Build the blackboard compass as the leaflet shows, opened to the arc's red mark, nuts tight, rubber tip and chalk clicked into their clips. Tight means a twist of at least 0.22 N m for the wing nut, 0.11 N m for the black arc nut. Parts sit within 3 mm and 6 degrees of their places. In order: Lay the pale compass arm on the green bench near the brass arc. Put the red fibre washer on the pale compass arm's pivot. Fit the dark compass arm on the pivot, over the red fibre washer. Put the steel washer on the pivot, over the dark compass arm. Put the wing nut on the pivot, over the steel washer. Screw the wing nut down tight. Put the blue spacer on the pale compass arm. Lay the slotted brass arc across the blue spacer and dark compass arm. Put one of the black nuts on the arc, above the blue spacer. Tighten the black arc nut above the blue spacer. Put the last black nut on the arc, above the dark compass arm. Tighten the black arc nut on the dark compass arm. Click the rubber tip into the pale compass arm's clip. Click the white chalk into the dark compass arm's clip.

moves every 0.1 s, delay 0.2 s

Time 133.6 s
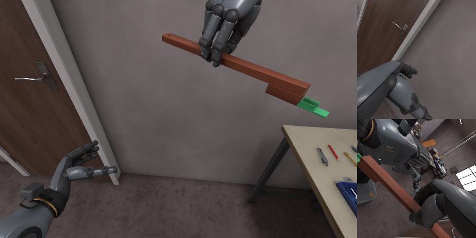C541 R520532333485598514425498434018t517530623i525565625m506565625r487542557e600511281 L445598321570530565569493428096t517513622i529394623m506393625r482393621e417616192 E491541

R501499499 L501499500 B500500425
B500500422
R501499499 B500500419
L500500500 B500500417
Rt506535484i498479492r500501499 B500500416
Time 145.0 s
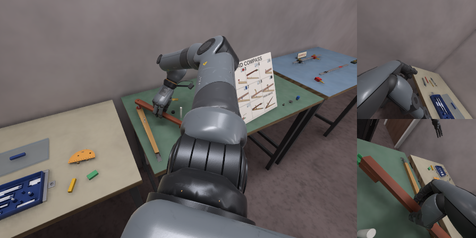C542 R479633407484598510445499417018t517530623i525565625m506565624r486543556e523544353 L392598219471530591594493532096t517513622i529394623m506393625r482393621e499615139 E426542

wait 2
R500498499
R500496499500499499500
R500496500500498499500
R499496500499498499500
R499498500
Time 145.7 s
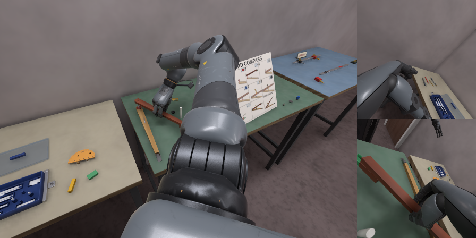C542 R480632407485598510446500416018t517530623i525565625m506565624r486543556e523543353 L392598219471530591594493532096t517513622i529394623m506393625r482393621e499615139 E426542

R500500500
hold
hold
hold
R500501500
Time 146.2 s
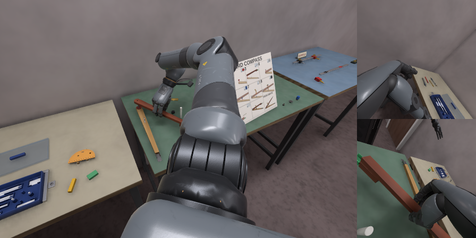C542 R479631407485599508447499415018t517530623i525565625m506565624r486543556e523544354 L392598219471530591594493532096t517513622i529394623m506393625r482393621e499615139 E426542

R500503500
R500504500
R500503500
R500503499
R500502499
hold
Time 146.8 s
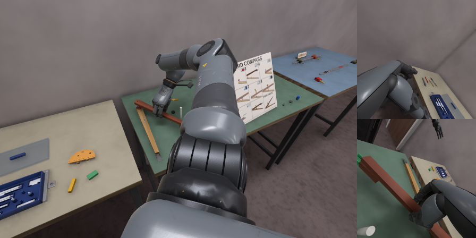C542 R479633407485599508447499415018t517530623i525565625m506565624r486543556e523546354 L392598219471530591594493532096t517513622i529394623m506393625r482393621e499615139 E426542

R500500500
hold
hold
R500500500
R500502500
R500503500
